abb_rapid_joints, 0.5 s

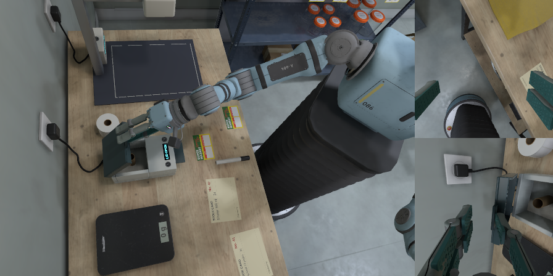R joints 41 38 86 5 -80 120, 558 -545 1129, 62 -55 -56, -42 37 -83, 35. L joints 56 4 76 13 -114 -158, 565 206 1070, 31 -15 -94, 27 -93 24, 120. Torso joints 420. Camera 755 -302 1800, -43 -10 -90, -54 82 17
T_ROB_R: MoveAbsJ [40.8,37.8,86.0,4.5,-80.0,119.7], vmax, fine, tool0;
T_ROB_R: g_MoveTo 35.4;
T_ROB_L: MoveAbsJ [56.2,4.4,75.7,13.3,-113.7,-158.1], vmax, fine, tool0;
T_ROB_L: g_MoveTo 120.0;
Set_torso [419.6];

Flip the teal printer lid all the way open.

T_ROB_R: MoveAbsJ [53.7,37.3,55.4,5.6,-49.9,107.3], vmax, fine, tool0;
T_ROB_R: g_MoveTo 35.3;
T_ROB_L: MoveAbsJ [56.2,4.4,75.6,13.4,-113.8,-158.1], vmax, fine, tool0;
